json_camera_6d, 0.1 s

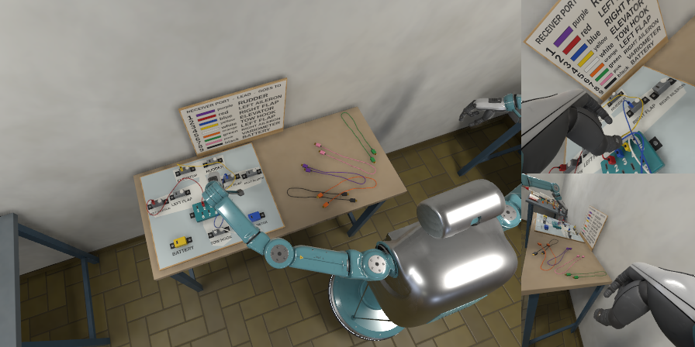R 827 -211 1317, -26 53 80, -85 -52 7, 15, tips 15 26 124, 15 68 125, 6 44 74. L -167 61 1309, 2 43 90, 33 85 -41, 15, tips 15 -26 124, 15 -68 125, 7 -44 75. Base. Camera 1356, -2 -43 -90
{"right": {"position": [0.827, -0.211, 1.317], "rotation": [-0.455, 0.667, -0.590, -0.851, -0.520, 0.069], "gripper": 0.015, "thumb": [0.015, 0.026, 0.124], "index": [0.015, 0.068, 0.125], "middle": [0.006, 0.044, 0.074]}, "left": {"position": [-0.167, 0.061, 1.309], "rotation": [0.942, -0.311, 0.127, 0.335, 0.847, -0.413], "gripper": 0.015, "thumb": [0.015, -0.026, 0.124], "index": [0.015, -0.068, 0.125], "middle": [0.007, -0.044, 0.075]}, "base": [0.000, 0.000, 0.000]}

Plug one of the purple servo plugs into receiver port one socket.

{"right": {"position": [0.820, -0.210, 1.314], "rotation": [-0.473, 0.644, -0.601, -0.835, -0.545, 0.074], "gripper": 0.015, "thumb": [0.015, 0.026, 0.124], "index": [0.015, 0.067, 0.125], "middle": [0.006, 0.044, 0.074]}, "left": {"position": [-0.162, 0.058, 1.303], "rotation": [0.952, -0.290, 0.103, 0.306, 0.857, -0.415], "gripper": 0.015, "thumb": [0.015, -0.026, 0.124], "index": [0.015, -0.068, 0.125], "middle": [0.007, -0.044, 0.075]}, "base": [0.000, 0.000, 0.000]}
